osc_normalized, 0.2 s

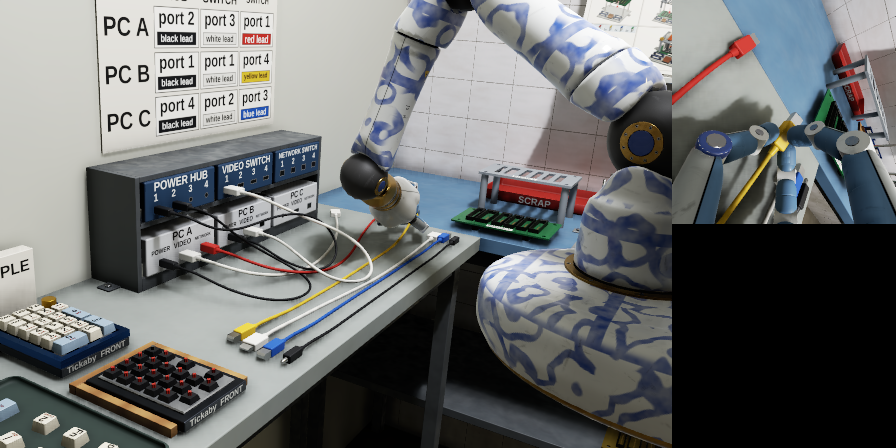R 481 -251 34, 6 -88 -47, -84 -30 45, 10, tips 0 -14 146, 10 6 142, -10 9 146. Base. Camera -35 862 383, 50 -82 -29, -84 -54 6

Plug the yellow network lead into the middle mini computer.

[0.002, 0.000, 0.001, 0.000, 0.000, 0.000, 1.00, 0.000, 0.000, 0.000, 0.000, 0.000, 0.000, 0.000, 0.000, 0.000, 0.000, 0.000, 0.000]
